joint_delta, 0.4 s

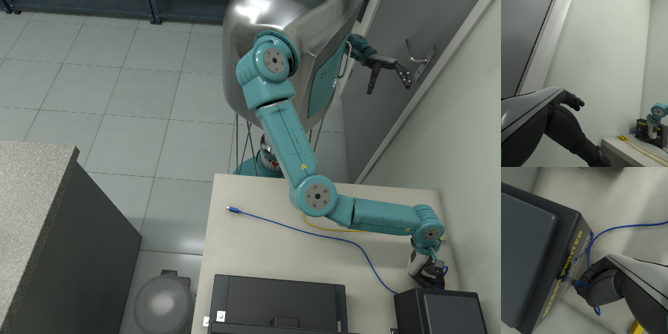R joints 58 31 -65 65 37 -59 -155, 664 -290 54, 92 6 -38, -36 -27 -90, 2, tips 22 52 119, 22 71 127, 3 66 122. L joints -46 6 15 128 123 -37 -56, 279 192 133, 52 -80 -30, -80 -32 -51, 96, tips 15 12 123, 21 -106 124, 4 -106 125. Torso joints 434. Base. Camera 312 -715 936, -26 42 -87, 83 56 3

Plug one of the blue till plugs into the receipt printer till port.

R493494485502438505542498t499515491i500487497m501493497 B500500500
